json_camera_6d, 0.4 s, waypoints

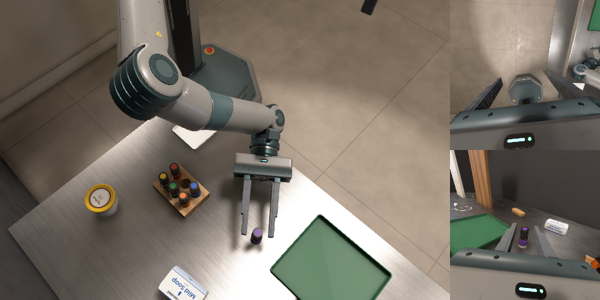R 71 174 790, -11 94 -31, -99 -9 8, 46. L 331 -341 774, 0 48 88, -55 73 -39, 128. Camera 841, 0 -48 -88
{"right": {"position": [0.071, 0.174, 0.790], "rotation": [-0.044, -0.320, -0.946, -0.993, -0.089, 0.076], "gripper": 0.046}, "left": {"position": [0.331, -0.341, 0.774], "rotation": [0.833, 0.486, -0.265, -0.554, 0.733, -0.395], "gripper": 0.128}}

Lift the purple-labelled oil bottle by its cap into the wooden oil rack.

{"right": {"position": [0.070, 0.175, 0.788], "rotation": [-0.039, -0.162, -0.986, -0.996, -0.073, 0.051], "gripper": 0.040}, "left": {"position": [0.331, -0.341, 0.774], "rotation": [0.833, 0.485, -0.266, -0.554, 0.733, -0.396], "gripper": 0.128}}
